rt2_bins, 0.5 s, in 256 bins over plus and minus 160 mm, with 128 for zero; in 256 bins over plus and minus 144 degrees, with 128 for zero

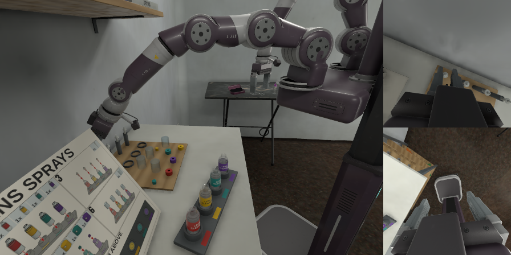R 349 -28 1019, 0 0 -100, 0 -100 0, 94. L 418 762 952, 31 48 -82, 85 -53 1, 22. Base. Camera -230 824 1284, 73 -53 -44, -60 -80 -3

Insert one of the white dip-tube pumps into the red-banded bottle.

0 128 128 128 128 128 128 0 129 129 125 128 128 128 196 128 128 128
